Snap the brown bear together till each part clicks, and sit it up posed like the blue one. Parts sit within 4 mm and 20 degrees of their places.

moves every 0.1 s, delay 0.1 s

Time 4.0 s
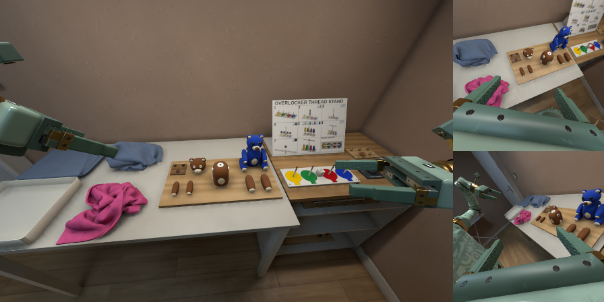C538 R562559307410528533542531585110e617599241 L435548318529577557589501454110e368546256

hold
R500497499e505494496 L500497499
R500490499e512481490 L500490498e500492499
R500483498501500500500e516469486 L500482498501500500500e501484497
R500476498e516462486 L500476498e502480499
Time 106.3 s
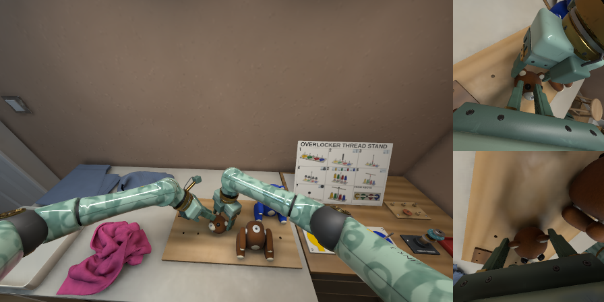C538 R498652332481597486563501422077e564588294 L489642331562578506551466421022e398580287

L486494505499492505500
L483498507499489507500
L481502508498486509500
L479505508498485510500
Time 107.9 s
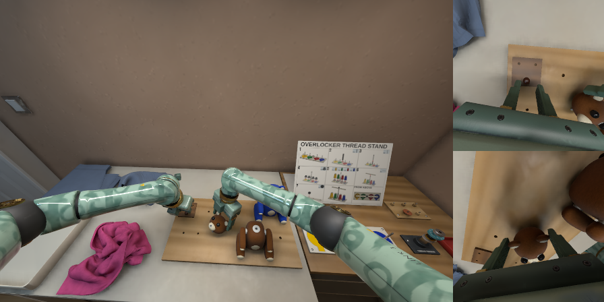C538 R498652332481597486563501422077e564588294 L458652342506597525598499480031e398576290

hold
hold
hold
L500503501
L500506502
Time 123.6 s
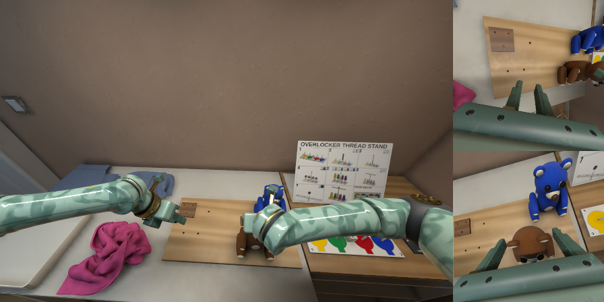C538 R529625318503585552600500494094e600574291 L464628318539591516589468468025e380563277

R500480500
R502474500500499500500
R505472499499498501500
R512475497497496501500
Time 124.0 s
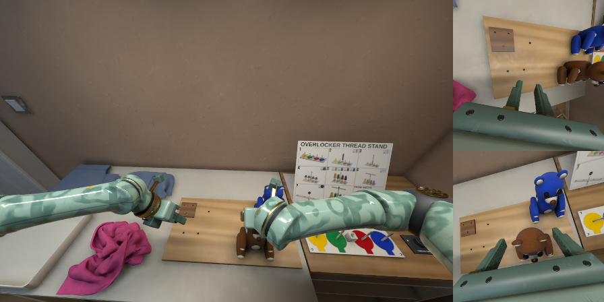C538 R529617318503585552600500495094e600570293 L464628318539591516589468468025e380563277

R522482496495494501500
R532489494493491501500
R539495492492488501500
R541498491491487502500
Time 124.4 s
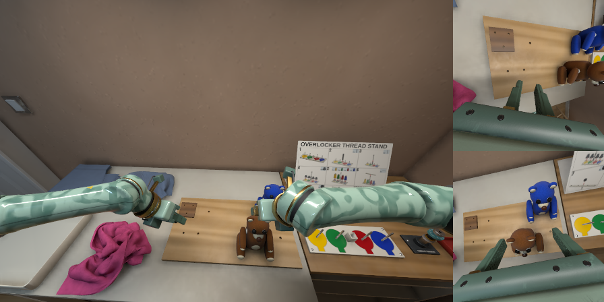C538 R538609316497588547600501504094e612563287 L464628318539591516589467468025e380563277

R539499492492488502500
R531498494494490501500
R521499495495493501500
R511499498497496500500
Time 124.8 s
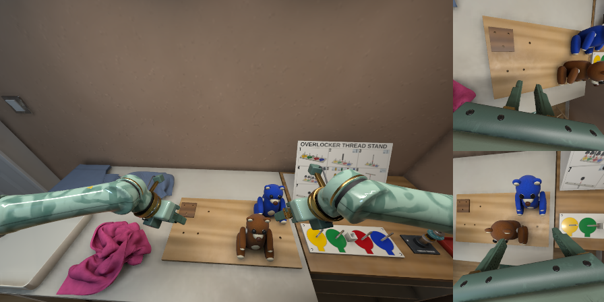C538 R553609313488593535598505520094e629559270 L464628318539591516589467468025e380563277

R505500499
R501500500
R500500500500500500500
hold
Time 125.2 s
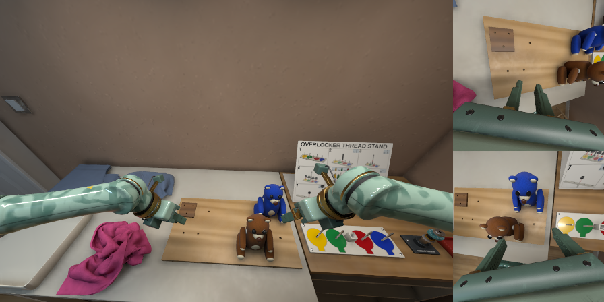C538 R557608312487594532597506524094e631558266 L464628318539591516589468468025e380563277

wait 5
R500501499
hold
R500500500
hold
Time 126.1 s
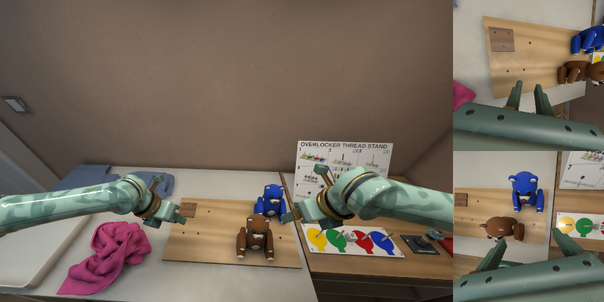C538 R557609312487594532597506524094e631558266 L464628318539591516589468468025e380563277

hold
hold
hold
hold
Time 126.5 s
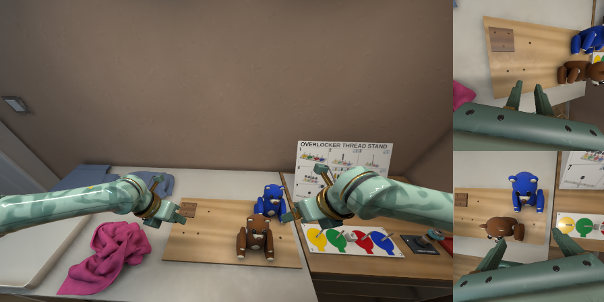C538 R557609313487594532597506524094e631558266 L464628318539591516589468468025e380563277

hold
hold
hold
hold
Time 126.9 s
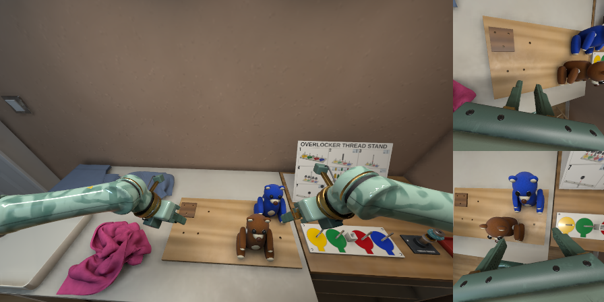C538 R557609313487594532597506524094e631558266 L464628318539591516589468468025e380563277

done
